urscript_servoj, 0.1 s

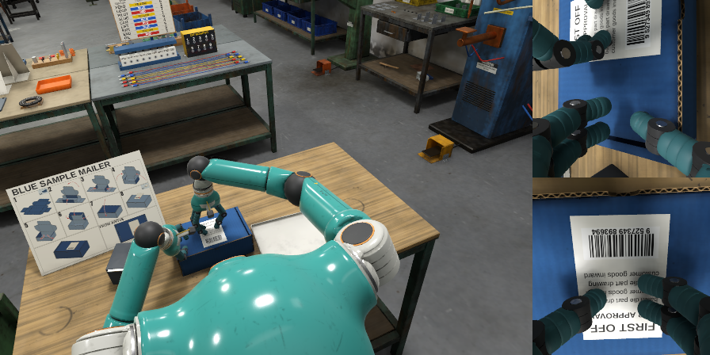R joints 81 23 -56 68 71 -96 -34, 532 -21 916, 2 3 -100, 0 100 3, 25, tips 0 -21 145, 12 21 146, -12 21 146. L joints 36 19 -19 118 27 -95 34, 492 77 921, 54 -32 -78, -81 5 -58, 15, tips 0 16 145, 12 -16 146, -12 -16 146. Torso joints 484. Base. Camera -356 87 1739, 76 -27 -59, -38 -92 -7
servoj([1.4117, 0.4084, -0.9838, 1.1911, 1.2437, -1.6689, -0.5871]) # right
rq_move(205) # right
set_thumb([0.000, -0.021, 0.145]) # right
set_index([0.012, 0.021, 0.146]) # right
set_middle([-0.012, 0.021, 0.146]) # right
servoj([0.6287, 0.3272, -0.3387, 2.0564, 0.4649, -1.6591, 0.5991]) # left
rq_move(224) # left
set_thumb([0.000, 0.016, 0.145]) # left
set_index([0.012, -0.016, 0.146]) # left
set_middle([-0.012, -0.016, 0.146]) # left
set_torso([0.484])
set_base([0.000, 0.000, 0.0000])

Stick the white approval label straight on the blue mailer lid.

servoj([1.3840, 0.4353, -0.9896, 1.2816, 1.2567, -1.6734, -0.5291]) # right
rq_move(193) # right
set_thumb([0.000, -0.026, 0.148]) # right
set_index([0.012, 0.022, 0.147]) # right
servoj([0.6288, 0.3265, -0.3420, 2.0534, 0.4609, -1.6573, 0.5997]) # left
rq_move(196) # left
set_thumb([0.000, 0.030, 0.148]) # left
set_middle([-0.012, -0.016, 0.147]) # left
set_torso([0.483])
